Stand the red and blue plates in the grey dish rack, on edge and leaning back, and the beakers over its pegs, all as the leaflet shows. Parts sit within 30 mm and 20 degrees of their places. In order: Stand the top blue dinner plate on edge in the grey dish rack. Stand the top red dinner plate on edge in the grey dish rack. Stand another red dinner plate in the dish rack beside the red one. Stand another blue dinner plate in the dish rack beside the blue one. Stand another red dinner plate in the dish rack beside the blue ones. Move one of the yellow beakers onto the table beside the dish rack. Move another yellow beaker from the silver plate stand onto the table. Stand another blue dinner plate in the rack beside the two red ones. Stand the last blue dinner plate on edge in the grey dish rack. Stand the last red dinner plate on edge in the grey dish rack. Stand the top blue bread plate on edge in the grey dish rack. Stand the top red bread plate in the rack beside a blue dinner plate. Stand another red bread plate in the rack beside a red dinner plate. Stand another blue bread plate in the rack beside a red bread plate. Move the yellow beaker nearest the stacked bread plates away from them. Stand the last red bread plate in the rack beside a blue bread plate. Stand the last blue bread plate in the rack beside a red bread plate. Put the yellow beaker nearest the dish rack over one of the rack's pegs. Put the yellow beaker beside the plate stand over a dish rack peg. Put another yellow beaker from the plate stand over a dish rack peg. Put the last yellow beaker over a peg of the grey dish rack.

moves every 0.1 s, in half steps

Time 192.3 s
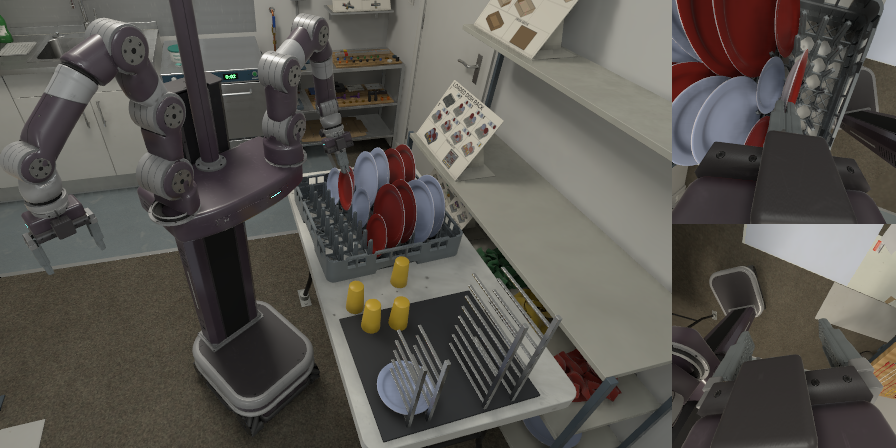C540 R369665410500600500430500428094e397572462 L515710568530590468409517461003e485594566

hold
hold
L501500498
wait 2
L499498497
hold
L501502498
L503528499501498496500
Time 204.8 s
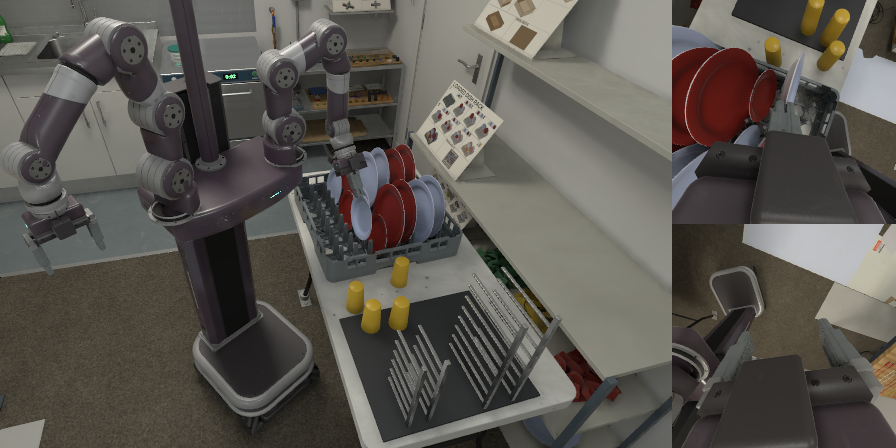C540 R369665410500600500430500428094e397572461 L527709530535580451412509453002e497595554

L501520524507510490500
L501508510
hold
hold
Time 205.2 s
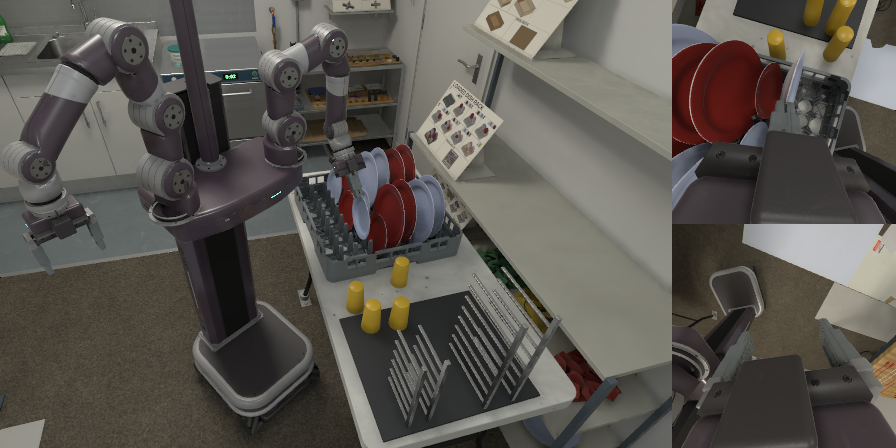C540 R369665410500600500430500428094e397572462 L526712534536580452411514457002e498597557

hold
hold
L504524498494502498500
L507550497491502496500
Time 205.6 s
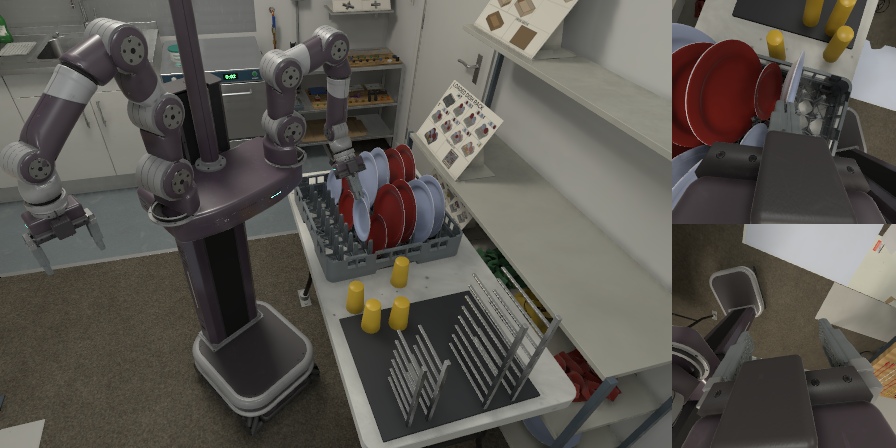C540 R368665409500600500430500428094e397572462 L527714533536579450410514458002e499599558

L506568499
L504572501496500502500
L503566502497500508500
L506556502497500512500
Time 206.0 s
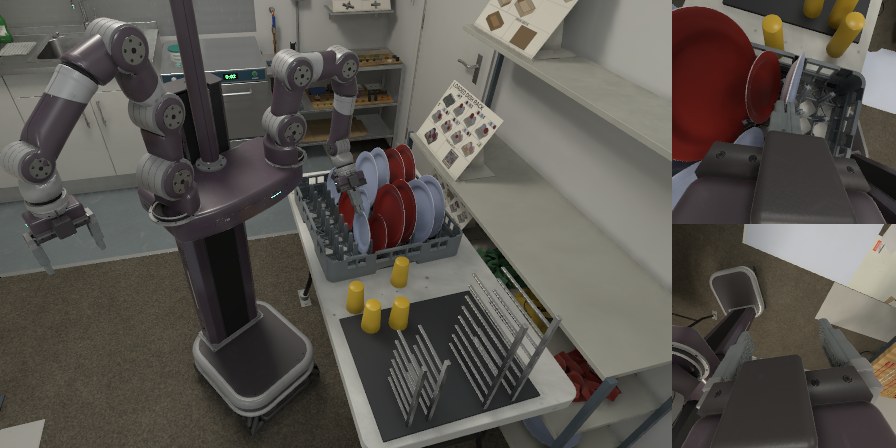C540 R369665410500600500430500428094e397572462 L528730534534577446410510458002e507614564

L508542503499500512500
L506530502499500509520
L503514502
hold
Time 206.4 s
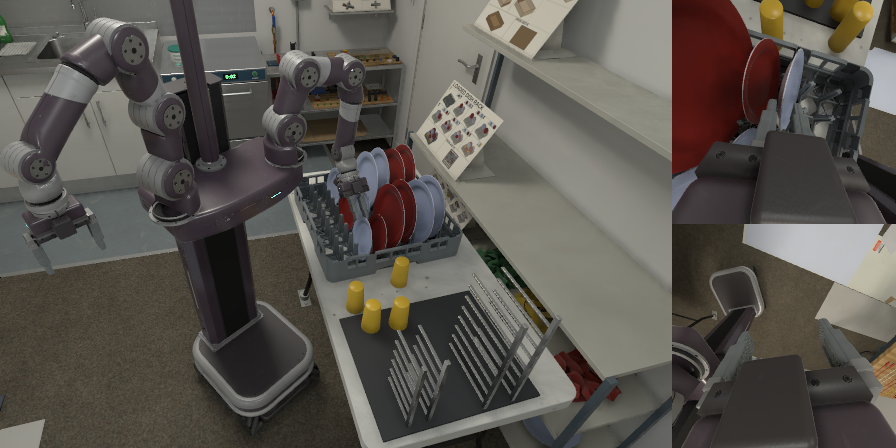C540 R369665410500600500430500428094e397572462 L529735534529578445409505458022e512621566

hold
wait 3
L500500500
hold
L499500497
